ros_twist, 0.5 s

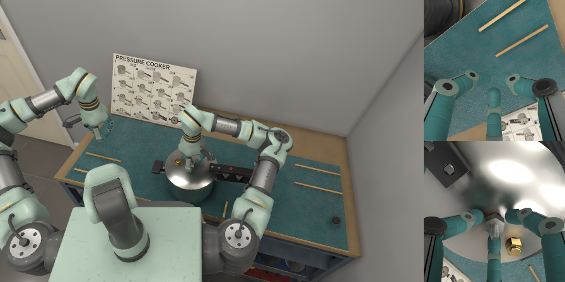R 419 -113 169, 0 0 -100, -28 96 0, 33, tips 0 -24 146, 21 12 147, -21 12 146. L 498 222 226, 0 0 -100, 30 95 0, 13, tips 0 15 147, 12 -7 146, -13 -8 147. Base. Camera -151 -113 976, 64 -8 -76, -3 -100 7

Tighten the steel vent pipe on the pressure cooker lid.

right_twist: {linear: {x: 0.002, y: 0.000, z: -0.001}, angular: {x: 0.00, y: 0.00, z: 2.18}}
right_gripper: {position: 0.033}
right_thumb: {thumb_x: 0.000, thumb_y: 0.000, thumb_z: 0.000}
right_index: {index_x: 0.000, index_y: 0.000, index_z: 0.000}
right_middle: {middle_x: 0.000, middle_y: 0.000, middle_z: 0.000}
left_twist: {linear: {x: 0.000, y: 0.000, z: 0.000}, angular: {x: 0.00, y: 0.00, z: 0.00}}
left_gripper: {position: 0.013}
left_thumb: {thumb_x: 0.000, thumb_y: 0.000, thumb_z: 0.000}
left_index: {index_x: 0.000, index_y: 0.000, index_z: 0.000}
left_middle: {middle_x: 0.000, middle_y: 0.000, middle_z: 0.000}
cmd_vel: {linear: {x: 0.000, y: 0.000}, angular: {z: 0.000}}
